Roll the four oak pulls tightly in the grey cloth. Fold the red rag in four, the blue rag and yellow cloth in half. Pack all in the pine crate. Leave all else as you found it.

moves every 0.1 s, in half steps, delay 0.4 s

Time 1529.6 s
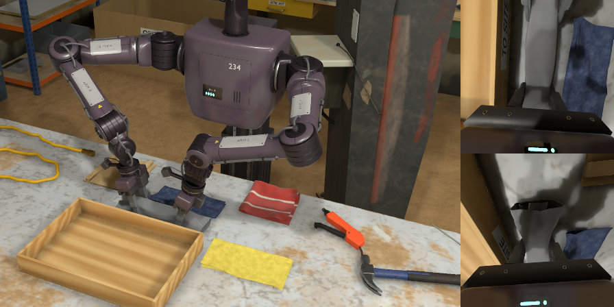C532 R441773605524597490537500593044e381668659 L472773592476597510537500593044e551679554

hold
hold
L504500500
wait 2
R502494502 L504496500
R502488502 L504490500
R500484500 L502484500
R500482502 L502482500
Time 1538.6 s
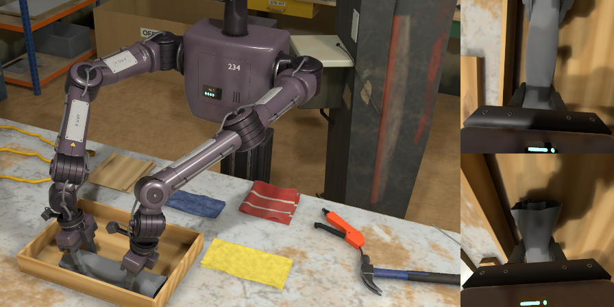C532 R414770537524597490537500593044e405669613 L445770524476597509537500593044e515678568

hold
hold
R502500504500500500504 L507500505500500500504
R502498504500500500512 L507498505500500500512
hold
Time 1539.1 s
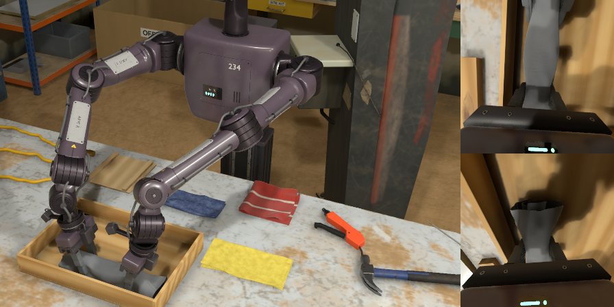C532 R414771537524597490537500593044e406670613 L445771524476597509537500593044e514678570

hold
hold
hold
hold
R502496502500500500508 L507498505500500502508
hold
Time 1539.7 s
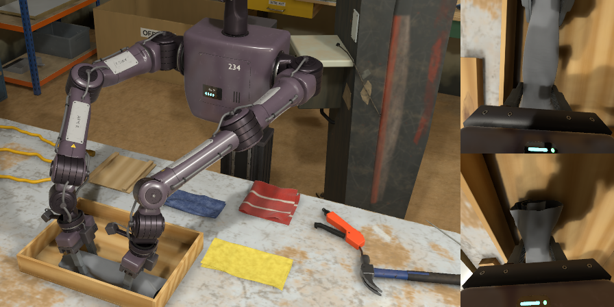C532 R414771537524597490537500593056e406670613 L445771524476597510537500593056e514678569

hold
hold
R502494504 L507492505
R500472504 L509470505
R499446506 L512446503
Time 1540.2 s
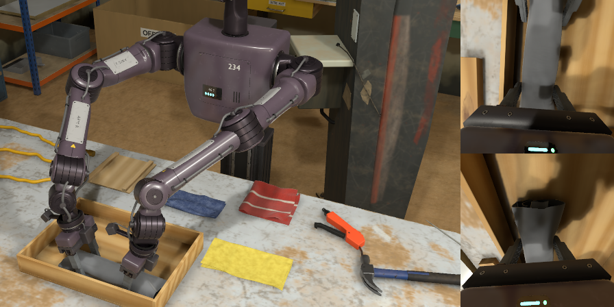C532 R414771537524597490537500593064e406670613 L445771524476596510537500593064e515678569

R497434510 L519436504
R498436516500500502500 L521438510500498498500
R505442524497500506500 L524444519494498497500
R512448531493500513500 L526448529487500495500
R516450536492500515500 L528448533483500494500
